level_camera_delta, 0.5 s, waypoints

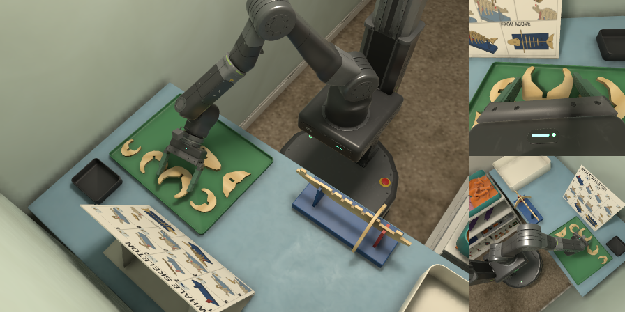R -262 1136 622, -44 55 -71, -85 0 53, 106. Base. Camera 1185, -6 85 52, 100 7 0

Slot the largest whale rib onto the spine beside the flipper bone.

R562434471504456545488 B500500500
